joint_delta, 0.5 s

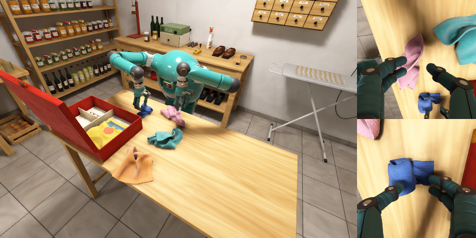R joints 133 42 -81 91 108 -90 76, 490 9 69, -4 0 -100, 100 2 -4, 44, tips 0 -31 146, 12 30 146, -12 30 147. L joints 113 88 -53 114 -69 106 48, 443 273 140, -1 -1 -100, 99 -17 -1, 35, tips 0 27 145, 12 -25 147, -12 -26 147. Torso joints 329. Base. Camera 1174 658 714, -68 -37 -63, -51 86 5

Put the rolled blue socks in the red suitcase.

R513521498588463525574501t500500500i500500500m500500500 L499500500500500500500499t500500500i500500500m500500500 B500500500
